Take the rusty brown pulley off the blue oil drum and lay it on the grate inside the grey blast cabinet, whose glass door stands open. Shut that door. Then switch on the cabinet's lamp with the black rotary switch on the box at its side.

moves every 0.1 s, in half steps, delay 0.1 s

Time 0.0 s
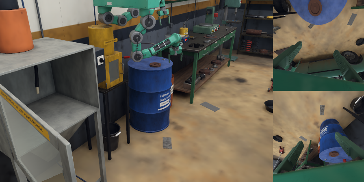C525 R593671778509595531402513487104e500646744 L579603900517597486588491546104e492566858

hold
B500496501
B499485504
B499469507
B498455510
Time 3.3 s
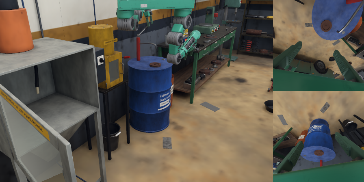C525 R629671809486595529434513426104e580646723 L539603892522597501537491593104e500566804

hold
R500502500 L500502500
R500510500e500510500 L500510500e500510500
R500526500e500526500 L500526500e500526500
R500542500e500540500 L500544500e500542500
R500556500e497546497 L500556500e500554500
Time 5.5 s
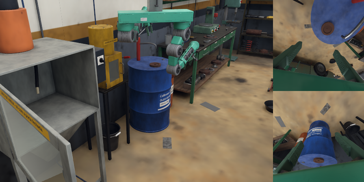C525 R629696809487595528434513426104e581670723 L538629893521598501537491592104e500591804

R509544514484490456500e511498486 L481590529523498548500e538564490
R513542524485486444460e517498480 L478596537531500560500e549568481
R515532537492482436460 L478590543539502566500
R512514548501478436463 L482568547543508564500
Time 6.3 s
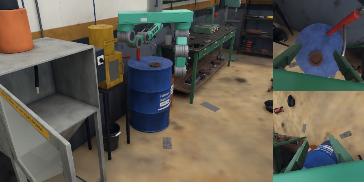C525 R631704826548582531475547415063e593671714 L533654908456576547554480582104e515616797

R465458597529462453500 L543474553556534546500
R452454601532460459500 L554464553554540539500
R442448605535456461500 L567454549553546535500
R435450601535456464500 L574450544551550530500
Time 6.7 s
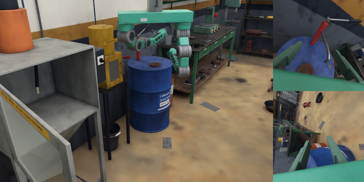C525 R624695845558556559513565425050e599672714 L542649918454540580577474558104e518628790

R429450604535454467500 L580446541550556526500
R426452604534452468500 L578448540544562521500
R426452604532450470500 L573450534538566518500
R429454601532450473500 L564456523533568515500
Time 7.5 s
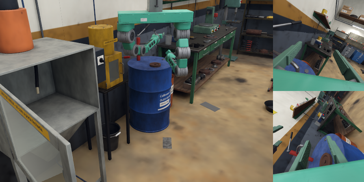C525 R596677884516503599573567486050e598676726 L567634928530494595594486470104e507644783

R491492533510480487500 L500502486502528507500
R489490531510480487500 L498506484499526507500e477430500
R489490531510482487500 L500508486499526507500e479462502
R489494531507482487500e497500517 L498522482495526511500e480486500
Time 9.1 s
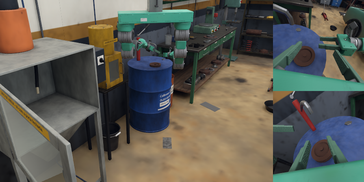C525 R569697912444529577583523552050e598673767 L557684900569556545554501416104e491631781

R445588519460486447500 L460630438474512544500
R455576518462494447500 L455626437475512543500
R468552516471498452500 L457602447478510537500
R482530513481500462500 L464572459483506529500
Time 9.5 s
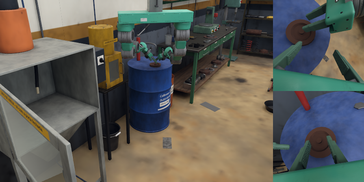C525 R559714916454565560583508555050e595666782 L549710888552580528547500412104e492634781

R494514506490502479500 L481536479
L494516489497502506500
R500504497499500499500 L500502497
hold
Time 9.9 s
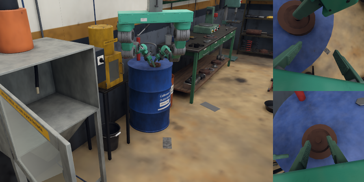C525 R557717917464574556584500554050e591662788 L545717884545586523545500411104e493636782

hold
hold
R497516500e500498500 Le500510497
R494534500e497498503
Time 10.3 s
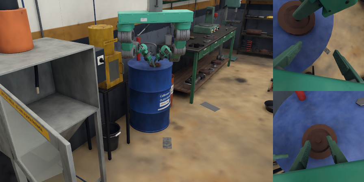C525 R557717917464574556584500554050e591662788 L545717884545586523545500411104e493636782

R494544500e497500506
R497540497
R501532490
R507524479
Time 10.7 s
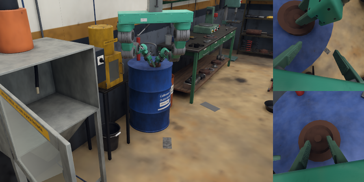C525 R556724917464574556584500554050e591662789 L545717884545586523545500411104e493637781

R515524459
R523526436
R524526426
R523526425
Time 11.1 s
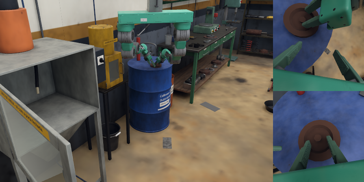C525 R559724911463573558584500554050e592666783 L545716885545586523545500411104e493637782

R522526426
R524526426
R526526425
R524522426
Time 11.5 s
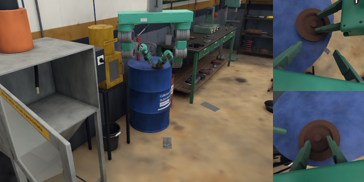C525 R563724900463572558584500554050e594671770 L545716885545586523545500411104e493637782

R520512436
R516496446494498497540
R512472470496494496540
R511452491496486496540
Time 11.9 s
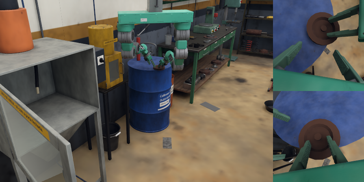C525 R567724889463574556584500555050e595674759 L545717884545586523545500411104e493637782

R514456508497476494540
R520480508496468493540
R523496505496462493540
R524498507496460493534
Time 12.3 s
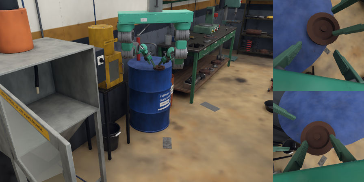C525 R570717889457577548573498568074e596672763 L545717884545586523545500411104e493637781

R526498508496460493500
R526498508494462492500
R526498505494462492500
R526498505496462490500
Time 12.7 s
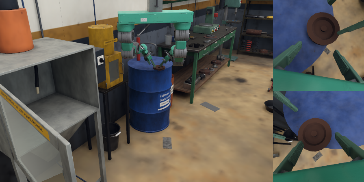C525 R575717891450580533552498585104e599668774 L545717884545586523545500411104e493637781

R527498507497462492500
R527498507496462493500
R530498507496462493500
R528498505494462492500
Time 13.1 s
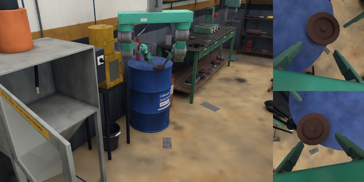C525 R580716892448584517528498596104e602662786 L545717884545586523545500411104e493637781

R524498504496466493500
R521498504497472494500
R516498504499482496500
R510500501499490496500
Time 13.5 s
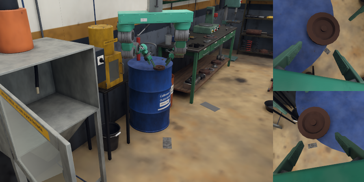C525 R585716893449586504506499600104e604654797 L545717884545586523545500411104e493637781

hold
R500502500500498500500
hold
R500500500500500500500
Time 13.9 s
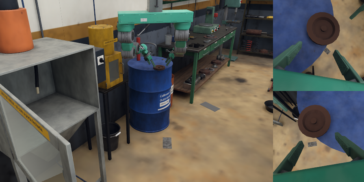C525 R586716893450587501503500600104e604652799 L545717884545586523545500411104e493637781

hold
R496508499 L503508500
R490524496e499500499 L510524501e506520506
R483538495e497498497 L518536501500502500500e510530510
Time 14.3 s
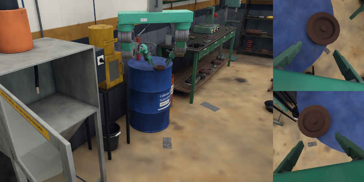C525 R585717893450587502503500600104e604652799 L545717884545586523545500411104e493637782

R479544490500502500500e496496499 L524542504e513530513
R479540493e496496496 L524534507500502500500e513522515
R480528497e496496499 L518526507e510514513
R483518500e496496501 L516516507e509510511
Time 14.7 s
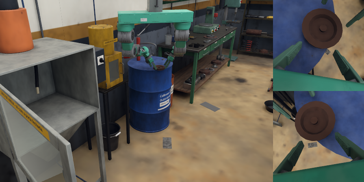C525 R581725892450587502504500600104e603651798 L550725885545587522544500410104e495642784

R483512500e496496501 L513512507e507506510
R486508500e496496501 L511508505e507504507
hold
hold
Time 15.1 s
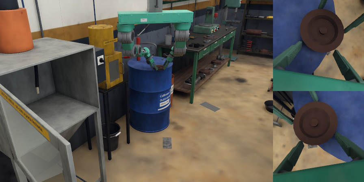C525 R578727892450587502504500600104e602651799 L552727886545587522544500410104e497644786

hold
R500500500500500500490 L500502500500500500482
R500500500500500500490
R500500500500500500490 L500500500
hold
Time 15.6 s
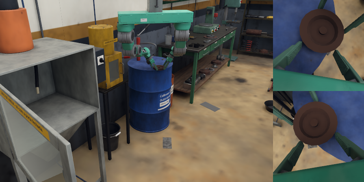C525 R578727892450587502504500600103e602650799 L553727886545587522544500410103e497644786

R497500500500500500485
hold
hold
hold
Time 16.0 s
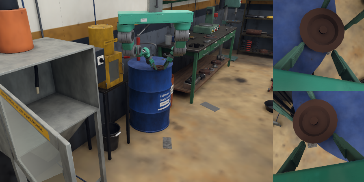C525 R579727892451587502504500600088e602651799 L551727886544587522544500410088e496644786

L510498501
R487498502500500503497 L513498504
R484492502e497498500 L516492504e504506501
R486482500 L514482503e501512496
R483472492 L513470496e497516483
